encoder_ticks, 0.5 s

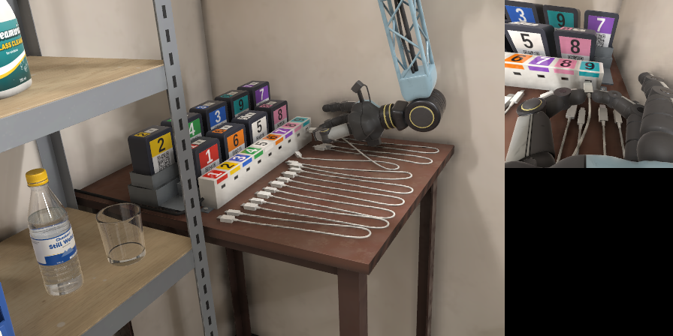R joints 39 94 -14 91 -35 -87 96, 638 -426 42, 96 -7 -26, -7 -100 4, 8, tips 0 -17 157, 30 95 176, 0 15 161, -30 93 177. Torso joints 821. Base. Camera 191 823 484, 43 -82 -37, -90 -43 -9
2490,3120,1891,3083,1646,1058,3141,8,0,-17,157,30,95,176,0,15,161,-30,93,177,821,0,0,2048

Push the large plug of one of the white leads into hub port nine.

2483,3120,1899,3061,1651,1080,3149,0,0,0,148,30,94,176,0,-14,142,-30,94,176,821,0,0,2048
